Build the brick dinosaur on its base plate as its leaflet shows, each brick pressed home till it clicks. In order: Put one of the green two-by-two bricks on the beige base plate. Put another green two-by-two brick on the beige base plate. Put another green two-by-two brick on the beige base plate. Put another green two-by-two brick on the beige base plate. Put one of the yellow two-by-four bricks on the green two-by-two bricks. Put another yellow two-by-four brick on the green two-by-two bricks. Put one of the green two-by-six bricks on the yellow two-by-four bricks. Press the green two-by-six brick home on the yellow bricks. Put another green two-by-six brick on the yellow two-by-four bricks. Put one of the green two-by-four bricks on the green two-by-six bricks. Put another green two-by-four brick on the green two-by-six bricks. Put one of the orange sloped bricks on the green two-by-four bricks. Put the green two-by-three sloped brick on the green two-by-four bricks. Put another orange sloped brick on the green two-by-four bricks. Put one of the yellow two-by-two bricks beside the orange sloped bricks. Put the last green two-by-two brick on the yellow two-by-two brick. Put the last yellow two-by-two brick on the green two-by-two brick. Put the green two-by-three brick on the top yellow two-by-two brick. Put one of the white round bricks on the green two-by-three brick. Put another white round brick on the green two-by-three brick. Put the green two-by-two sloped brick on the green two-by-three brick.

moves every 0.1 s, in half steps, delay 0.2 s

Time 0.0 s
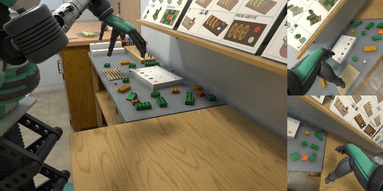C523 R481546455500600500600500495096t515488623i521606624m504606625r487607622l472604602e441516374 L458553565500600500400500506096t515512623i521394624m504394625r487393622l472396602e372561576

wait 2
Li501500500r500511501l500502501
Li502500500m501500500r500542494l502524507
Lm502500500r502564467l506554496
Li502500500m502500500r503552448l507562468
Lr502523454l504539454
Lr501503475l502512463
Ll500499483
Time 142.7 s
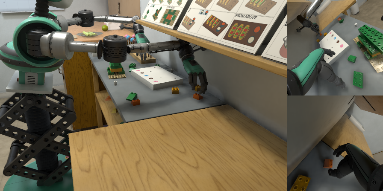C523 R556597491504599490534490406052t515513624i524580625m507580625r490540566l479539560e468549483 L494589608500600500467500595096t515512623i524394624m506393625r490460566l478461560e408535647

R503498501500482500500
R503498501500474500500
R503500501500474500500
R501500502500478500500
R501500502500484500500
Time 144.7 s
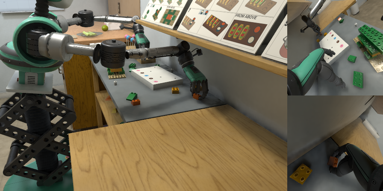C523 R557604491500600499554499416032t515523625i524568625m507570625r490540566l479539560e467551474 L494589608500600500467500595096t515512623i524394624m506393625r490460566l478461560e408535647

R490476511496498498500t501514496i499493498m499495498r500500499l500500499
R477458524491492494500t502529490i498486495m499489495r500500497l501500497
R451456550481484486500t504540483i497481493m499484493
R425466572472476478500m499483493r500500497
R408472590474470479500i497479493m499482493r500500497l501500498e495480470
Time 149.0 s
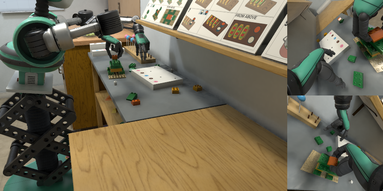C523 R457583590503600495600497509025t515526624i524566625m507567625r490542556l478542551e462527512 L494589608500600500467500595096t515512623i524394624m506393625r490460566l478461560e408535647

R502506499
R500508500
R498510501
R498512501
R500516500
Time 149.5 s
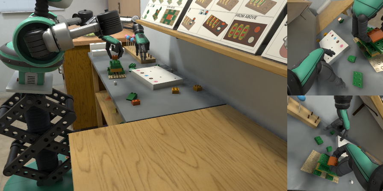C523 R457583590503600495600497509025t515526624i524565625m507567625r490542556l478542551e462527511 L494589608500600500467500595096t515512623i524394624m506393625r490460566l478461560e408535647

R499520498
R499522498
R499524498
R500524500
hold
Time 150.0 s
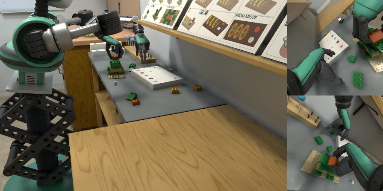C523 R457584590503600496600497509025t515526624i524565625m507567624r490542556l478542551e462527512 L494589608500600500467500595096t515512623i524394624m506393625r490460566l478461560e408535647

hold
R499516498t503530489i498485495m499487495r500501500 Lt500497501i500507502m500503500
R499508498t501510498i499495499m500495499r500501500 Lt500492502i500513502m500509500
R500504500t500499500i500501500m500501500r500499500 Lt500488501i500515501m500512500
R500502500t500499500r500499500 Lt500489501i500511500m500512500
R497500499t500499500i500502500m500502500 Lt500490500i500509500m500512500
R499494498t500499500i500502500m500502500 Lt500490500i500510500m500512500
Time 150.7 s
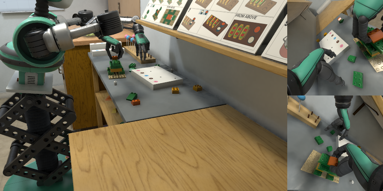C523 R457584590503600495600497509028t515525624i524566625m507568625r490543556l478542551e462527512 L494589608500600500467500595086t515505625i523407626m506401625r490460566l478461560e408535647

R501472497t500494500i500506500m500506500r500500501l500499501 Lt500490500i500504500m500511500
R505452490t500490500i500511500m500512500r500498503 Lt500491500i500503500m500505500
R525456453501498502500t501491500i499511500m500510500r500499506l501498505 Lt500498500i500502500m500504500
R548472412501494502500m500505500l501499503 L497500495t500497500
R564488385501494502500r500500503l501498504 L489500476494496499500m500503499
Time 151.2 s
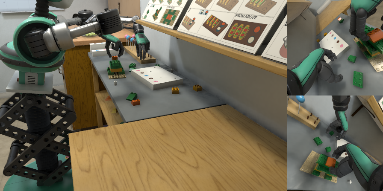C523 R457579589503600495600497509041t514519624i524573625m507575625r490541557l478541552e462525510 L494589608500600500467500595057t515490625i523417626m506418626r490460566l478461560e408535647

R568494380501494502500r500500502l500499504 L479500449488492496500t500485498i500507499m500508498r500500498l501499498
R566498381501494502500r500500502 L465500420480484491500t500500499i500501500m500501500r501500500l501500500
R565498382500492500500r500500502 L455498396477480491500t500502500i500499500m500498501r500500501e461504528
R563498381500492500500r500500502l500500502 L453498378483478492500l500500501e472484516
R565498380500494500500r500500502 L457498371493478497500
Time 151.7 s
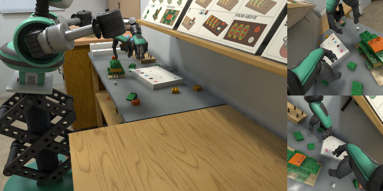C523 R472575563502600497599498514052t515513624i523580625m507580625r490540563l478539558e466525478 L491589599503600492462508592041t515480624i523423625m506424624r490460565l479461559e404536650

R567498378501494502500 L464500366500476500500
R565502380501494502500 L467504364505476504500e543426453
R566500381501494502500 L473508365505474504500e557402423
R566498381500494500500 L478512367506474506500
R565498380500492500500 L484516365506474506500
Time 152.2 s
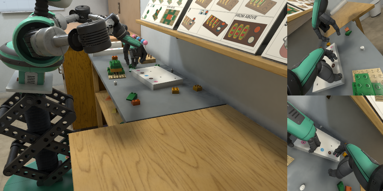C523 R488575532501600498598499521052t515513624i523580625m507580625r490540566l478539560e455531443 L481589566508599488445515582052t515487625i523420626m506420626r490460566l479461560e405526647

R565498380500492500500 L492516365506472506500
R565498380501494502500 L501516364506472506500e564490378
R566498381501494502500 L510514365505472504500e568542395
R563498391500494500500 L519514367503470505500e562558393
R557500399500494500500e480506487 L523512373503472505500e553568394
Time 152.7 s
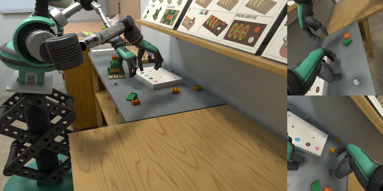C523 R505575502500600499596500527052t515513624i523580625m507580625r490541566l478539560e436537424 L478592532505600495428507569052t515487625i523420626m506420626r490460566l479461560e421507617

R543502420500496500500 L523512395503478505500e541576412
R530502443500496500500 L521510422502482503500e528576437
R514500474 L516510451501486502500e517558456
R505498492 L510510472e509540473
R498500501 L504508488500496500500
